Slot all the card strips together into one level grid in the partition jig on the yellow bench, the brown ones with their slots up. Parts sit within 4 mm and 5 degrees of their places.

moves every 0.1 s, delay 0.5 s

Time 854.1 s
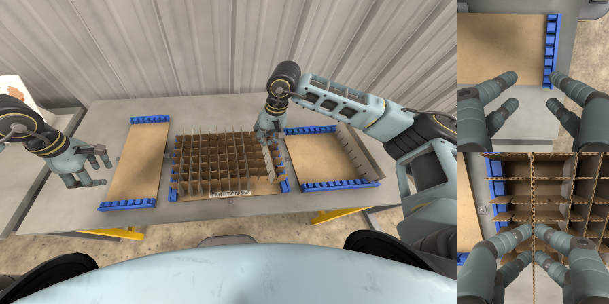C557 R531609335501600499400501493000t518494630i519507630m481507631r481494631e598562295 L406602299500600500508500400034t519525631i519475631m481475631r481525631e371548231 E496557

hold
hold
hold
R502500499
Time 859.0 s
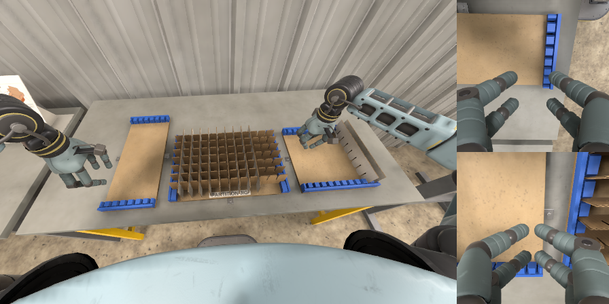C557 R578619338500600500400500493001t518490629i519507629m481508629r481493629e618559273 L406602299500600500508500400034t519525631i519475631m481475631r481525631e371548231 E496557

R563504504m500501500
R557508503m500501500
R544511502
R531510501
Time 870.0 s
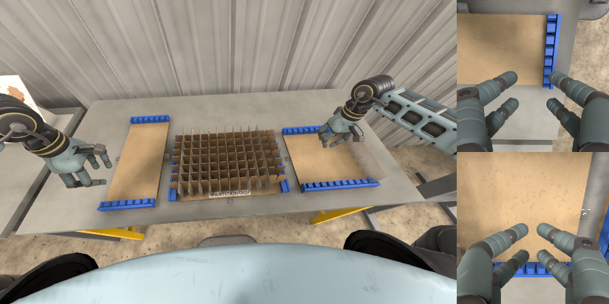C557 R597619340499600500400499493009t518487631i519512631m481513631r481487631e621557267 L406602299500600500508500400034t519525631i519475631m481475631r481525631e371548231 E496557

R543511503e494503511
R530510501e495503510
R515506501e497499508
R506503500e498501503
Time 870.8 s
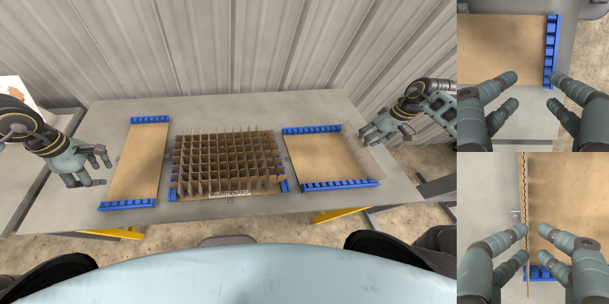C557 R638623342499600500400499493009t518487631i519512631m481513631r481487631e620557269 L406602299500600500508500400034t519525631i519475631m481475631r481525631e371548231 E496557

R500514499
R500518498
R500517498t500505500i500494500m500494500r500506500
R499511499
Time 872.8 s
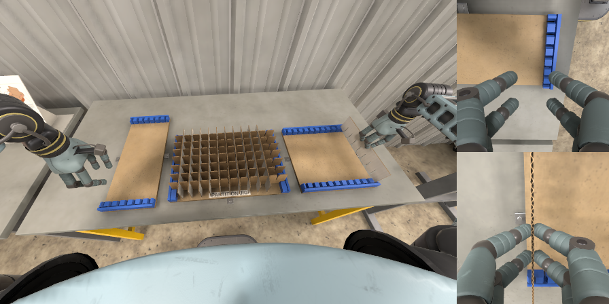C557 R639624342500600500400500493000t518493630i519507631m481507631r481493631e619558269 L406602299500600500508500400034t519525631i519475631m481475631r481525631e371548231 E496557

R430497494
R429499493
R429500493
R429500493e492504518
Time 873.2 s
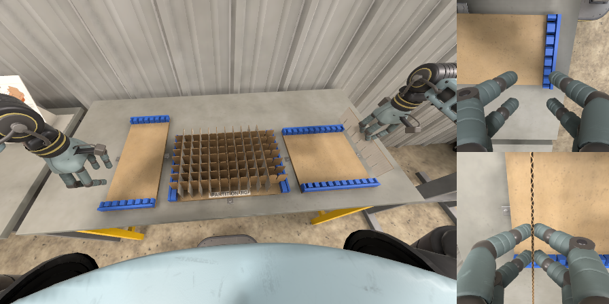C557 R626611342501600500400501493000t518493630i519507631m481507631r481493631e621554265 L406602299500600500508500400034t519525631i519475631m481475631r481525631e371548231 E496557

R429500493e489504523
R429500493e487505525
R429500493
R429500493
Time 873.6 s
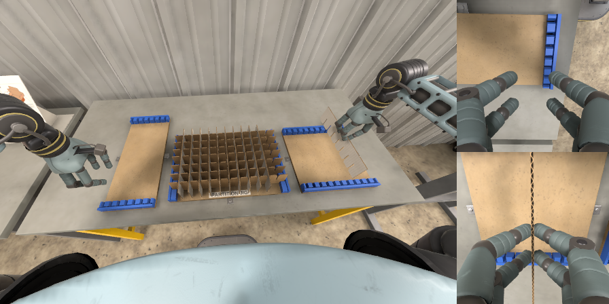C557 R602609340501600500400501493000t518493630i519507631m481507631r481493631e622554265 L406602299500600500508500400034t519525631i519475631m481475631r481525631e371548231 E496557

R430500493
R435500494
R441501494
R455502495
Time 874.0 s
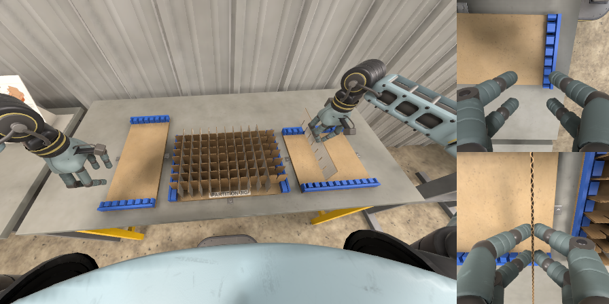C557 R578609338501600500400501493000t518493630i519507631m481507631r481493631e619556272 L406602299500600500508500400034t519525631i519475631m481475631r481525631e371548231 E496557

R468503496
R483502497
hold
hold
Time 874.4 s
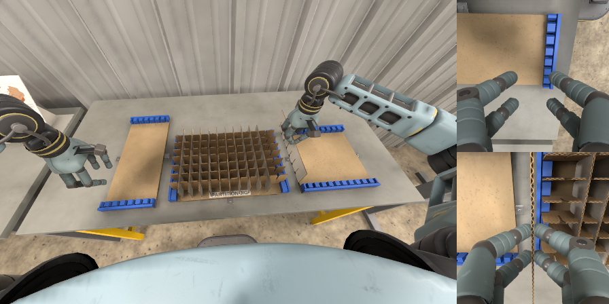C557 R555609337501600500400501493000t518493630i519507631m481507631r481493631e611559283 L406603299500600500508500400034t519525631i519475631m481475631r481525631e371548231 E496557

hold
R501508500
R500517501
R500526500
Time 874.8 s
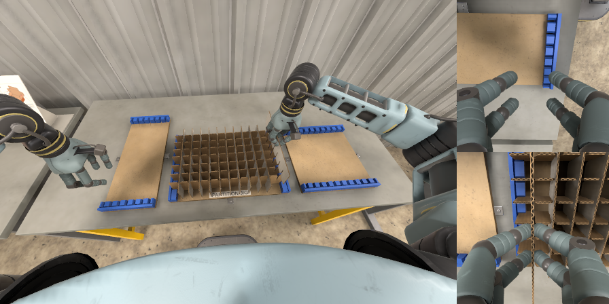C557 R544610336501600500400501493000t518493630i519507631m481507631r481493631e605561289 L406603299500600500508500400034t519525631i519475631m481475631r481525631e371548231 E496557

R500530499
R501532499e499507499
R501531499
R501528499
R501523499
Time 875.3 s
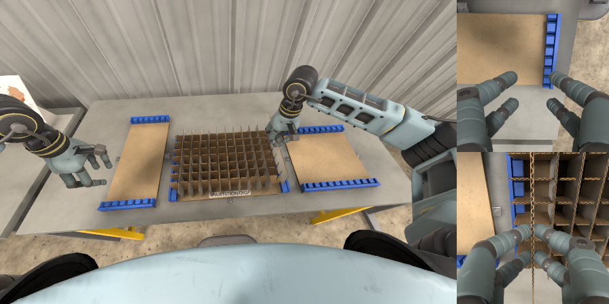C557 R543613336500600500400500493000t518493630i519507631m481507631r481493631e604562290 L406603299500600500508500400034t519525631i519475631m481475631r481525631e371548231 E496557

R500519498
R501513499
hold
R501503499
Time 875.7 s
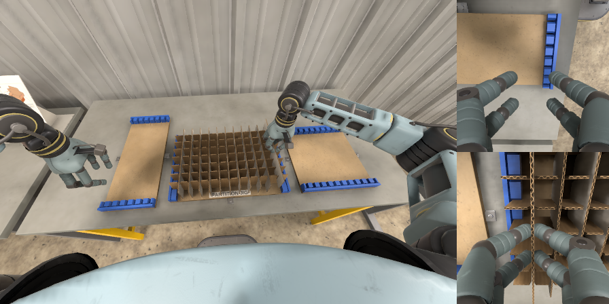C557 R543623336500600500400500493000t518493630i519507631m481507631r481493630e604565289 L406602299500600500508500400034t519525631i519475631m481475631r481525631e371548231 E496557

hold
Rt500510496m500482490r500518491
hold
Rt500507497i500486493m500486493r500514493
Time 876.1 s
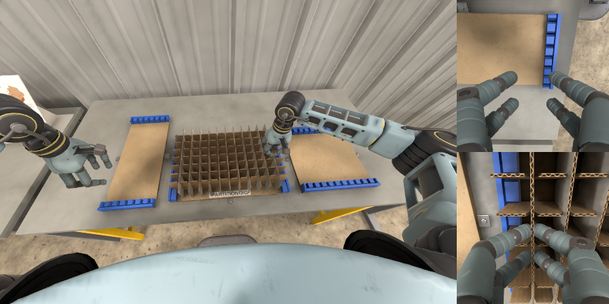C557 R543630336500600500400500493000t518493630i519507630m481507631r481493630e603567289 L406602299500600500508500400034t519525631i519475631m481475631r481525631e371548231 E496557

R500501499t500503499i500495498m500495498r500505498
Rt500499500i500501500m500501500r500499500
Rt500497500i500503500m500503500r500497500
Rt500495500i500505500m500505500r500495500
R501500499t500493500i500508500m500508500r500493500
hold
Ri500504500m500504500
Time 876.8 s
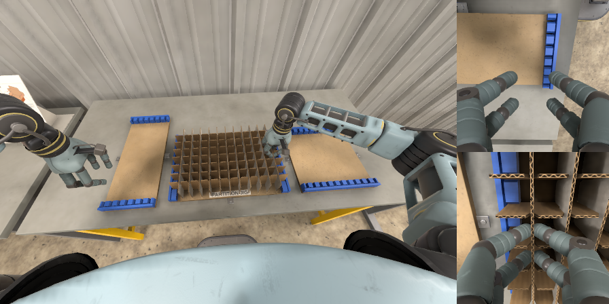C557 R543630336500600500400500493000t518492630i519507631m481507631r481492631e603567289 L406602299500600500508500400034t519525631i519475631m481475631r481525631e371548231 E496557

R500498499r500499500
R500495500
R501489500
R503480498
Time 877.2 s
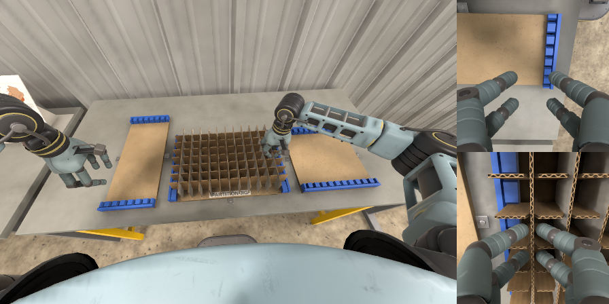C557 R543631336500600500400500493010t518486630i519513631m481513631r481487631e603568289 L406602299500600500508500400034t519525631i519475631m481475631r481525631e371548231 E496557

R507472496t500493500i500507500m500507500r500493500
R515465492t500490500i500510500m500510500r500490500
R524461489
R534460484
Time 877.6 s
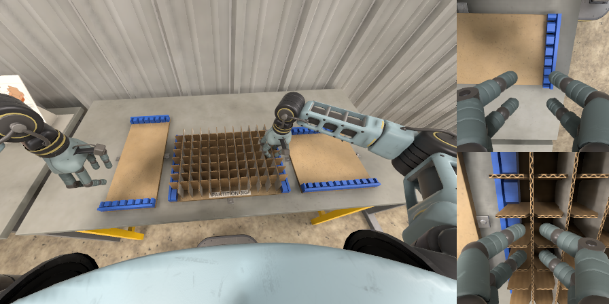C557 R543630336500600500400500493015t518484630i519515631m481515631r481485631e603567289 L406602299500600500508500400034t519525631i519475631m481475631r481525631e371548231 E496557

R542461482
R547464479
R549469478
R549478477
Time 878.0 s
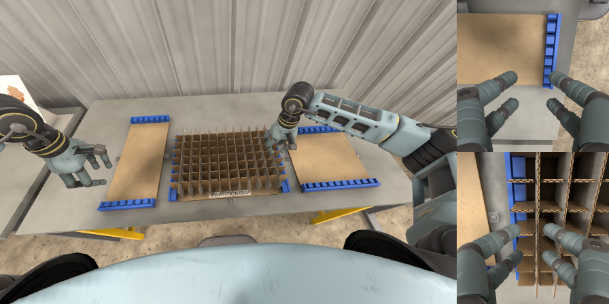C557 R546620334500600500400500493028t518477631i519522631m481522631r481478631e606564287 L406602299500600500508500400034t519525631i519475631m481475631r481525631e371548231 E496557

R547487478
R543494480499501500500
R537498483
R528499487
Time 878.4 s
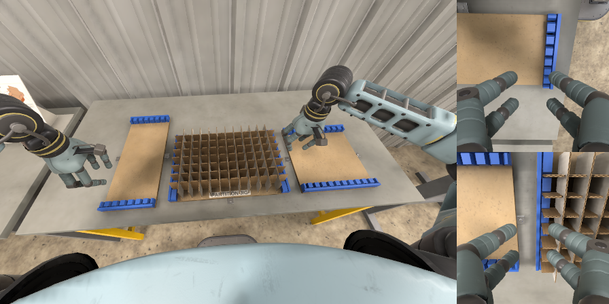C557 R560607328500600501400500493035t518474630i519525631m481525631r481475631e615558278 L406602299500600500508500400034t519525631i519475631m481475631r481525631e371548231 E496557

R519500491
R510500495
hold
hold
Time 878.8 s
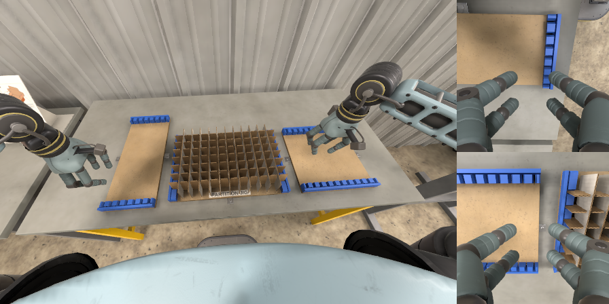C557 R576602321500600501400500493035t518474630i519525631m481525631r481475631e623552263 L406602299500600500508500400034t519525631i519475631m481475631r481525631e371548231 E496557

hold
hold
hold
hold
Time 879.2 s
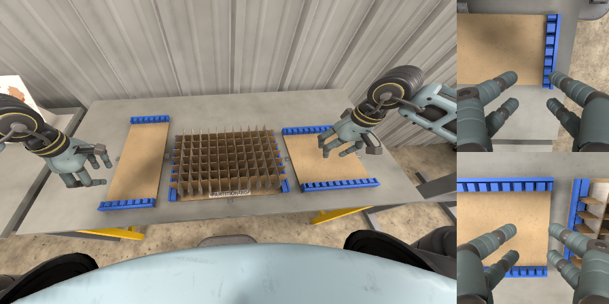C557 R582602319500600500400500493035t518474630i519525631m481525631r481475631e625550255 L406602299500600500508500400034t519525631i519475631m481475631r481525631e371548231 E496557

hold
hold
hold
hold
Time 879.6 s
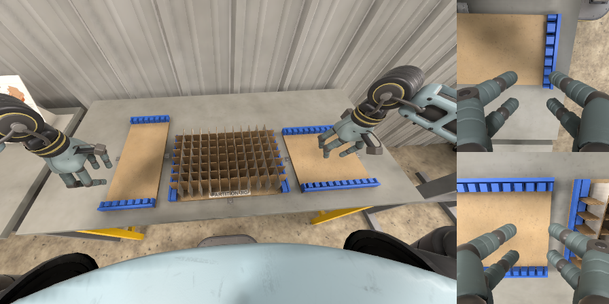C557 R582602319500600500400500494035t518474630i519525631m481525631r481475631e625550255 L406602299500600500508500400034t519525631i519475631m481475631r481525631e371548231 E496557

hold
hold
hold
hold
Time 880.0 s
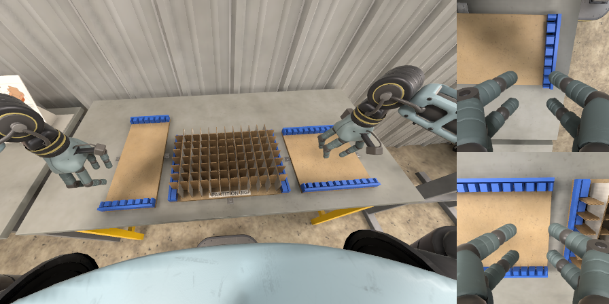C557 R582602319500600500400500494035t518474630i519525631m481525631r481475631e625550255 L406602299500600500508500400034t519525631i519475631m481475631r481525631e371548231 E496557

done
